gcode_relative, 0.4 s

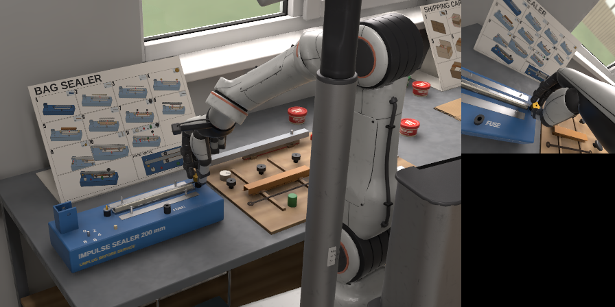R 556 93 99, 7 -1 -100, 99 -7 7, 12, tips 18 50 176, 35 82 178, 9 85 178, -14 61 79, -31 60 72. Base. Camera -729 631 887, 80 -39 -47, -43 -90 1

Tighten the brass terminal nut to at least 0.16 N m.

G91 G1 X0.6 Y-0.1 Z0.1 A0.2 B-0.1 C-1.4 S0.3
